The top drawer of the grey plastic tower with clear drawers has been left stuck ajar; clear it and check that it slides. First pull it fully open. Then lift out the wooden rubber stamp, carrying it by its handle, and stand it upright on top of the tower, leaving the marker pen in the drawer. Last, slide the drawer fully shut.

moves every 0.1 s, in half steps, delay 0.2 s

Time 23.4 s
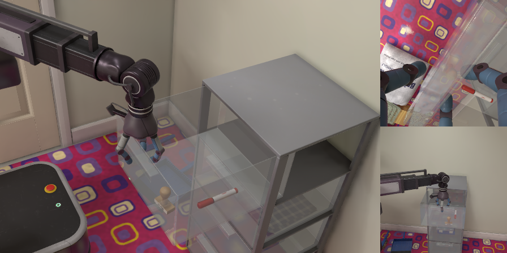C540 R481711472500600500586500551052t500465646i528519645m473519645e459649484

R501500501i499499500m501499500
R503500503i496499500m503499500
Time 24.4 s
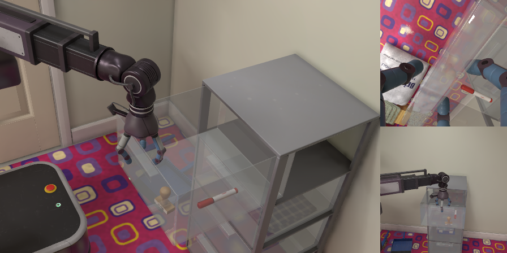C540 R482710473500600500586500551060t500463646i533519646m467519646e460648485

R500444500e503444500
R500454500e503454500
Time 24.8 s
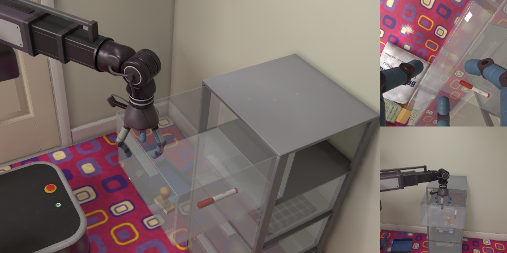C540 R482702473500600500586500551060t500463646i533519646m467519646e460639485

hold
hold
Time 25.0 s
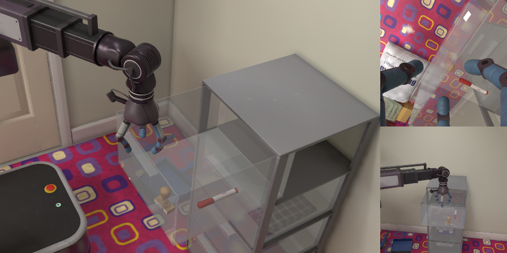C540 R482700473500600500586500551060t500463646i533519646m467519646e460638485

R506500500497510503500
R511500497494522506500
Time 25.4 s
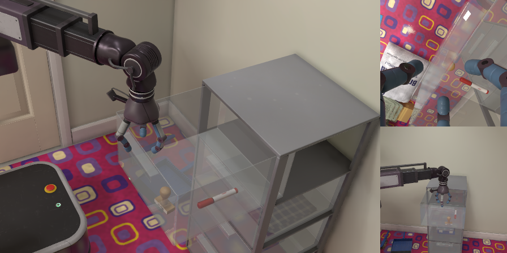C540 R482700473499600499588501547060t500463646i533519646m467519646e461638485

R546496490476576512500
R547492489474580513500
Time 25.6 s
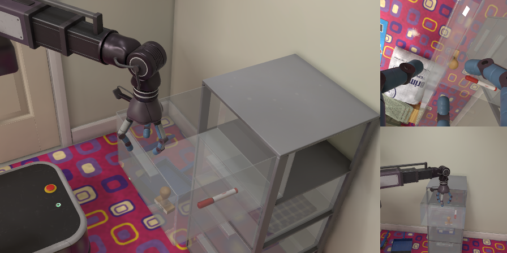C540 R484700472497600496592504538060t500463646i533519646m467519646e462638486

R547490489476582515500
R548488487476580515500
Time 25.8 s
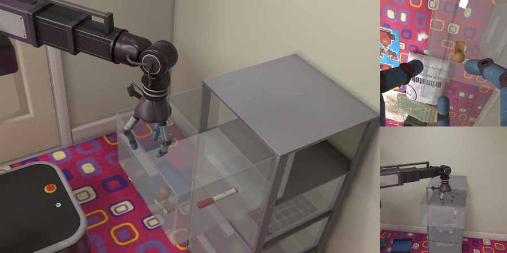C540 R488699471492599490598510515060t500463646i533519646m467519646e469638488

R544486488477576514500
R540488490480566511500
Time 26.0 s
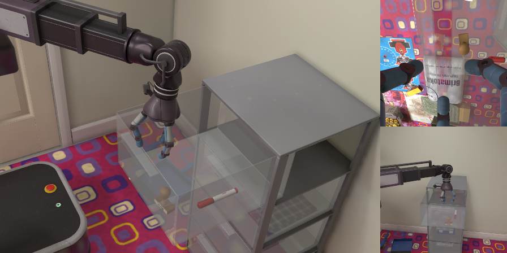C540 R491698470484598486599514491060t500463646i533519646m467519646e476638489

R529490492483550508500
R520494495489534505500
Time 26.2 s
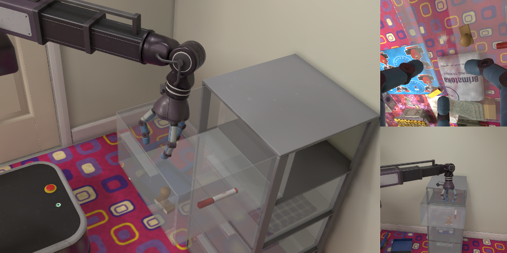C540 R496697469476596483592517464060t500463646i533519646m467519646e488638488

R511496497494518503500
R504498499499508501500
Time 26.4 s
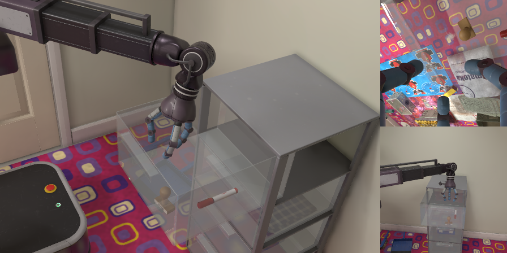C540 R497696468473595482588517455060t500463646i533519646m467519646e490638488

hold
hold
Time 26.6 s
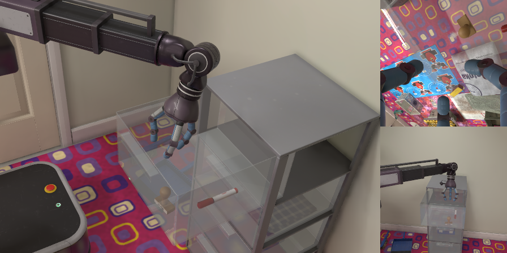C540 R498696468471594482585517450060t500463646i533519646m467519646e493638488

hold
R500504500
R500514500e500514500
R500528500e500530500
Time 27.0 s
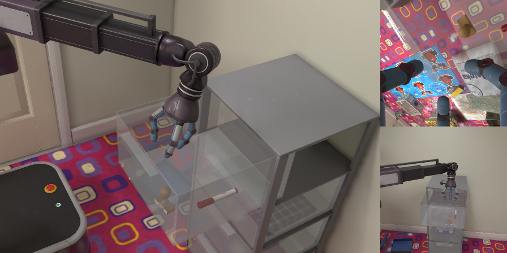C540 R498696468471594483585517450060t500463646i533519646m467519646e493638488

R500546500e497542500
R500560500e496552498
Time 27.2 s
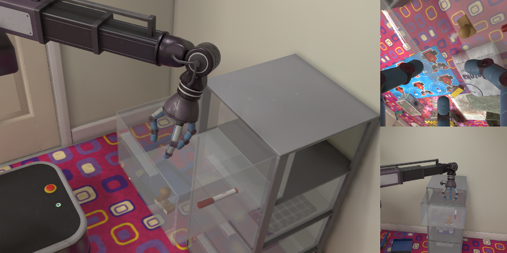C540 R498696468471594483585517450060t500463646i533519646m467519646e493639488

R500570500e494558497
R500570500e494558497
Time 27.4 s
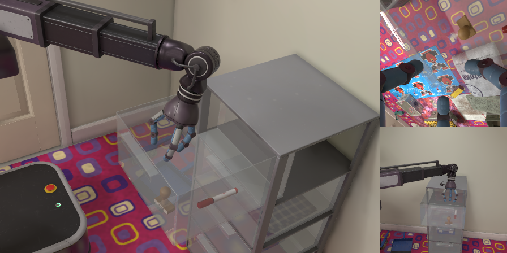C540 R498701468471594483585517450060t500463646i533519646m467519646e493644488

R500570500e496558498
R500570500e497558500
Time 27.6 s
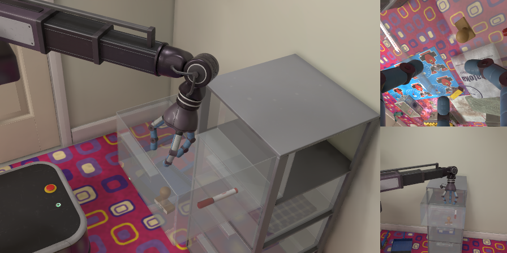C540 R498705468471594483585517450060t500463646i533519646m467519646e493647488

R500568500e497558500
R500568500e500558500
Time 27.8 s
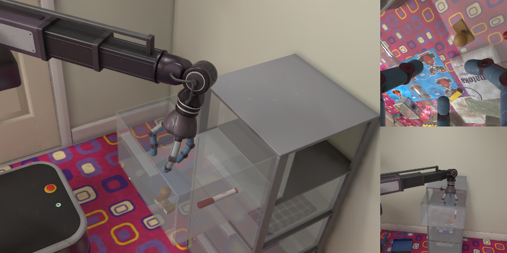C540 R498711468472594483585517450060t500463646i533519646m467519646e492654487

R500568500e500558500
R500568500e500558500
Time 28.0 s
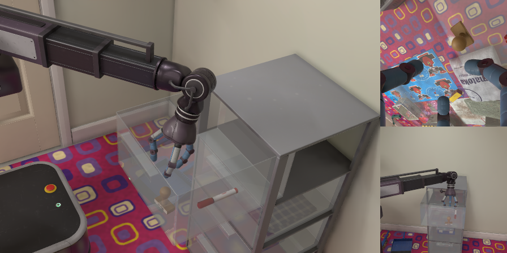C540 R498715468472595483585516450060t500463646i533519646m467519646e492657487

R500562500e501558501
R500550500e506552503
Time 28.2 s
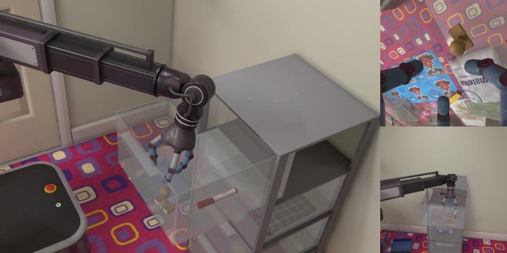C540 R498721468472594483585516450060t500463646i533519646m467519646e492664487

R500532500e506534503
hold
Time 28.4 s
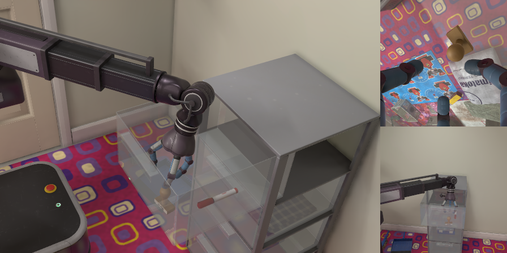C540 R498726468471594483585517450060t500463646i533519646m467519646e493669488

hold
hold
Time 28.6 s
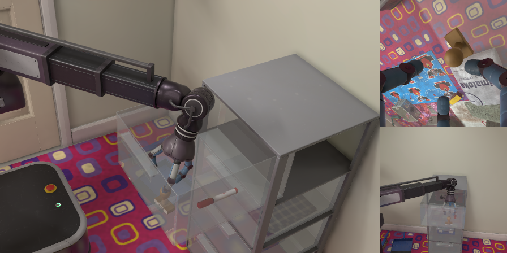C540 R498729468471594483585517450060t500463646i533519646m467519646e493671488

R501502501
R500514500e500514500
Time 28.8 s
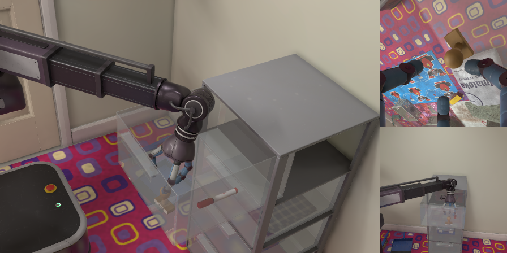C540 R498729468471594483585517450060t500463646i533519646m467519646e493671488

R500532500e500532500
R500550500e497546500
R500558500e500556500
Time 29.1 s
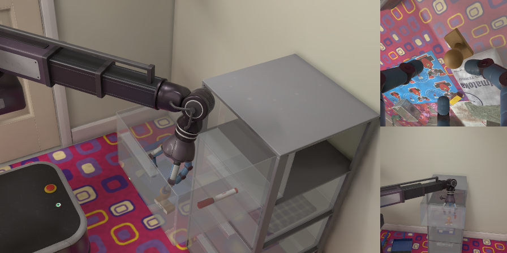C540 R498729468471594483585517450060t500463646i533519646m467519646e493671488

R500552500e500552500
R500534500e500534500
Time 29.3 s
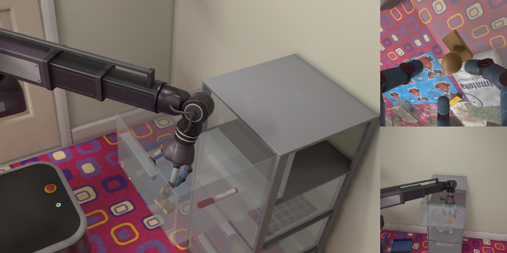C540 R498733468471594483585517450060t500463646i533519646m467519646e493675488

hold
hold
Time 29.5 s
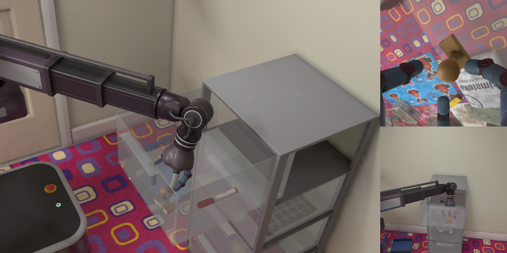C540 R498739468471594483585517450060t500463646i533519646m467519646e493681488

hold
Rt500503500i497498500m503499500
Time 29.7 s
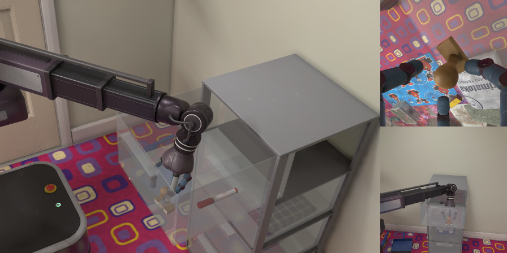C540 R498740468471594483585517450060t500463646i533519646m467519646e493682488

Rt500509500i492495500m508496500
Rt500511500i490494500m510494500
Rt500511500i490494500m510494500
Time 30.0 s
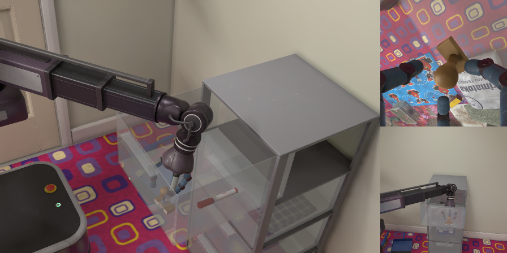C540 R498740468471594483585517450056t500464646i531518646m468518646e493682488

Rt500511500i490494500m510494500
Rt500511500i490494500m510494500
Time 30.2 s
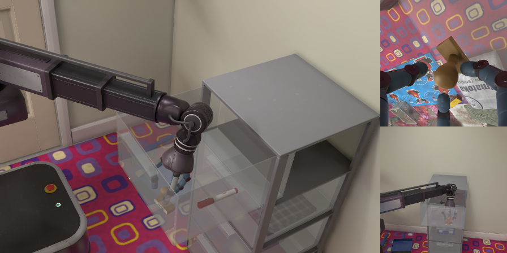C540 R498740468471594483585517450041t500472646i525515647m475515646e493682488

Rt500501499i497498499m502499499
Rt500503497i493496496m505497497
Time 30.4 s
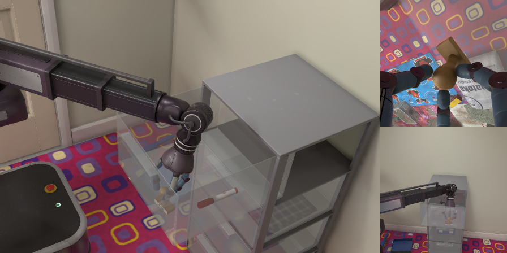C540 R498740468471594483585517450032t500477646i521512647m479512646e493682488

Rt500507495i489493493m509495494
Rt500508497i490494495m508496496
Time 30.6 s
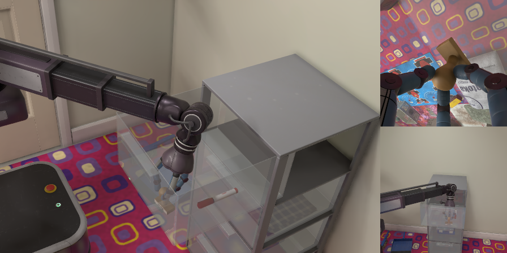C540 R498740468471594483585517450027t500479647i519512648m482510647e493682488

Ri491494495
hold
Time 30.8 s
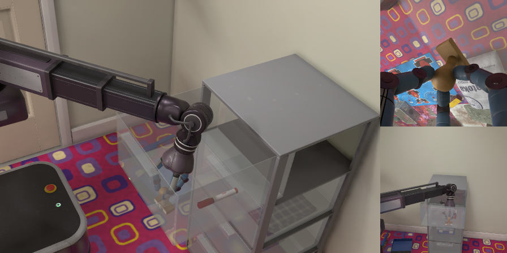C540 R498740468471594483585517450026t500479645i518511646m482510645e493682488

hold
hold
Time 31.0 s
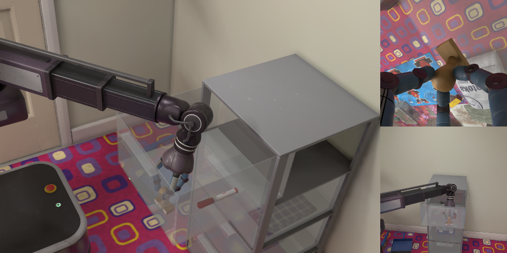C540 R498740468471594483585517450026t500479646i518511646m482510645e493682488

hold
R499500499
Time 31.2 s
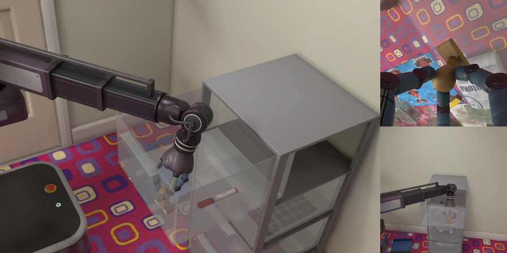C540 R498740468471594483585517450026t500479646i518511646m482510645e493682488

hold
Ri492493496
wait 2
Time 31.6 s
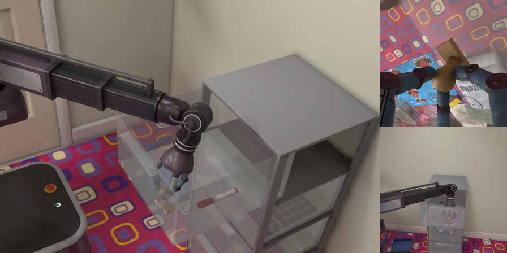C540 R498740468471594483585517450026t500479646i518511646m482510645e493682488

hold
R500494500e499494501
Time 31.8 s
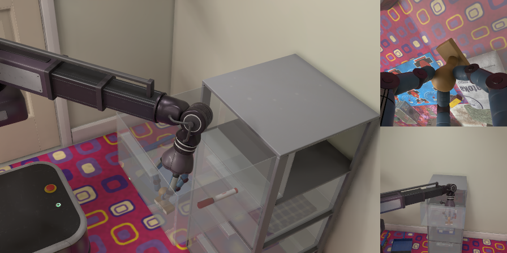C540 R498740468471594483585517450026t500479646i518511646m482510645e493682488

R500484500e499484501
R500470500e499470501
R500456500e500458500
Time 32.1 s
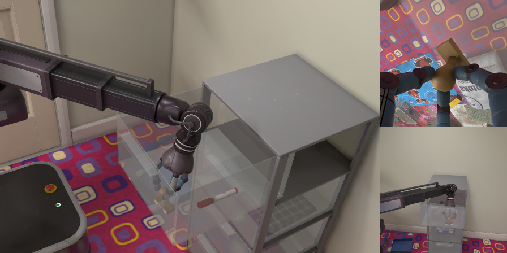C540 R498739468471594483585517450026t500479646i519511646m482510645e493681488

R500444500e501448501
R500434500e504444504
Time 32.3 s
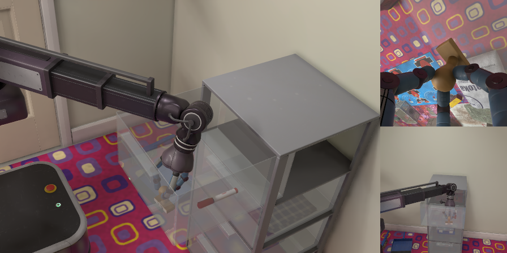C540 R498738468471594483585517450026t500479646i519511646m482510645e493680488

R500428500e507442504
R500428500e506442503
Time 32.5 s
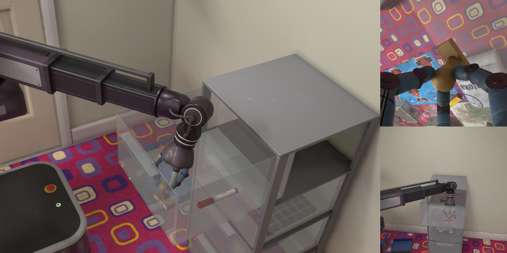C540 R498732468470594483585517450026t500479646i519511646m482510645e493673488

R500430500e503442503
R500432500e500442500
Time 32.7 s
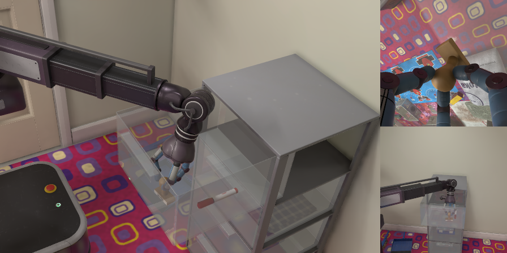C540 R498728468470594482585518450026t500479646i519511646m482510645e493671488

R500430500e501442501
R500430500e501442501
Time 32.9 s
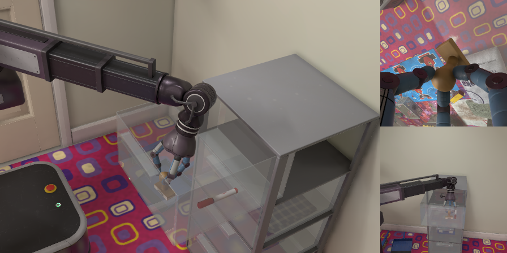C540 R498723468469593482584518450026t500479646i519511646m482510645e494666488

R500432500e501442501
R500432500t500507497i492492495m506496497e500442500
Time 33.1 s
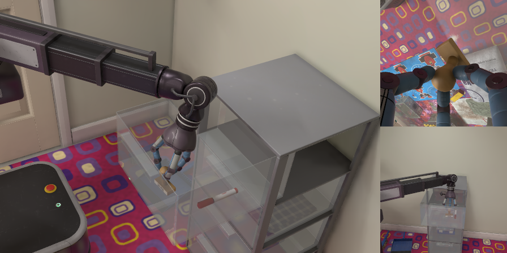C540 R498717468469593482584518450026t500479646i519511646m482510645e494658488

R500432500e500442500
R500430500e501442501
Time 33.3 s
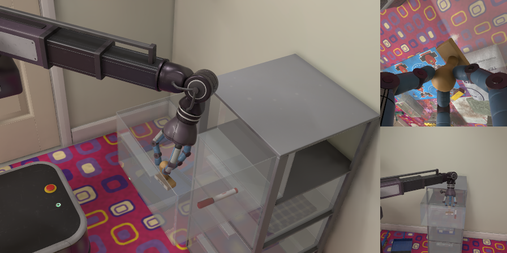C540 R498713468469593482584518450026t500479646i519511646m482510645e494656488

R500432500e500442500
R500432500e501442501
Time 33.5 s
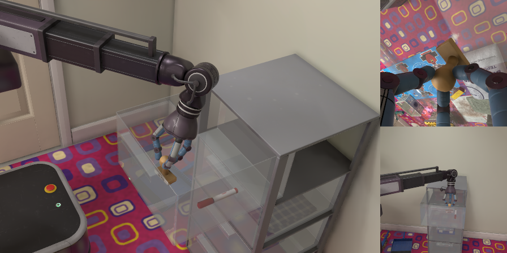C540 R498707468469593482584518450026t500479646i519510646m482510645e494648488

R500432500e500442500
R500432500e500442500
